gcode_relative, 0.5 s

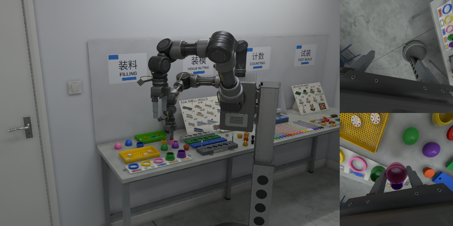R 489 -93 906, 0 -1 -100, -11 -99 1, 53. L 358 522 1286, 0 0 -100, 0 -100 0, 110. Base. Camera -42 1758 1660, 26 -92 -28, -96 -27 0

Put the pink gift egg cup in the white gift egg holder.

T1 G91 G1 X28.5 Y112.2 Z-14.2 A0.0 B0.0 C0.0 S50.1
T2 G91 G1 X0.1 Y0.3 Z-0.1
